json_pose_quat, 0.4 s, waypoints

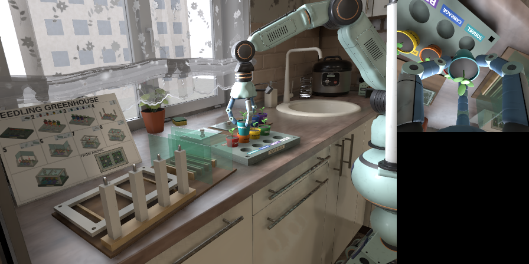R 364 386 140, 1 -1 -100, 0 100 -1, 46, tips 0 -29 146, 27 16 146, -27 16 146. Base. Camera -251 1159 397, 72 -63 -28, -67 -74 -7
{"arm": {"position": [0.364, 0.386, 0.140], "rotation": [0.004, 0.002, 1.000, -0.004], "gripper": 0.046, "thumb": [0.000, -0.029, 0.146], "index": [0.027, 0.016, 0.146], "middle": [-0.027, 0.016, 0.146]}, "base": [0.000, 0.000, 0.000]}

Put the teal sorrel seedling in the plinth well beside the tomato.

{"arm": {"position": [0.355, 0.393, 0.089], "rotation": [0.002, -0.009, 1.000, 0.002], "gripper": 0.030, "thumb": [0.000, -0.018, 0.143], "index": [0.014, 0.009, 0.141], "middle": [-0.014, 0.008, 0.141]}}
